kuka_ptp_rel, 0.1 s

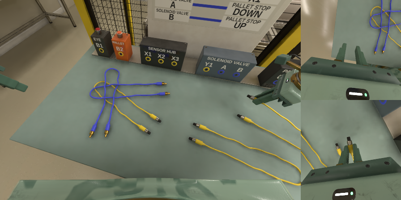R joints 85 90 -84 118 115 -80 -1, 409 -402 70, 18 21 -96, 77 -64 0, 14. L joints 119 92 -95 130 128 -107 57, 386 386 179, 24 -7 -97, -27 -96 0, 28. Torso joints 283. Base. Head 0 57. Camera 157 0 455, 54 0 -84, 0 -100 0

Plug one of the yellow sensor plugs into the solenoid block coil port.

R: PTP_REL {A1 0.31, A2 -3.34, A3 0.63, A4 1.83, A5 -3.32, A6 -1.18, A7 13.53}
R: GRIP(0.1)
L: PTP_REL {A1 0.02, A2 0.00, A3 0.03, A4 0.06, A5 0.03, A6 -0.05, A7 0.08}
